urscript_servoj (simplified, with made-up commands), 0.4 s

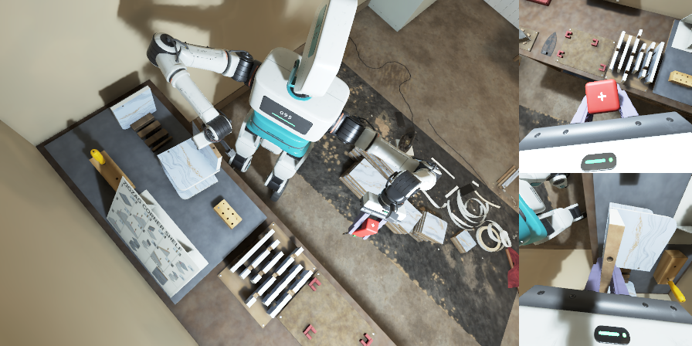R joints 126 40 -110 117 -62 100 7, 340 -222 261, -13 -28 -95, 90 -44 1, 17. L joints 135 85 -92 118 -84 107 -138, 386 422 372, 43 7 -90, 17 -99 0, 42. Torso joints 390. Base. Camera 758 36 1317, -37 -1 -93, -47 86 18
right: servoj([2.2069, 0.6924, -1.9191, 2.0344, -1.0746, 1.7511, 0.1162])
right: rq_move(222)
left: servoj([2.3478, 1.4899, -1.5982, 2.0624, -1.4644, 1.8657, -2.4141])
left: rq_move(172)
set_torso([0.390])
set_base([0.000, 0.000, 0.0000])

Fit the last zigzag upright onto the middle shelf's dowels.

right: servoj([2.1818, 0.6957, -1.9309, 2.0461, -1.0999, 1.7282, 0.1222])
right: rq_move(254)
left: servoj([2.3484, 1.4863, -1.5973, 2.0602, -1.4632, 1.8673, -2.4127])
left: rq_move(192)
set_base([0.000, 0.000, -0.0001])
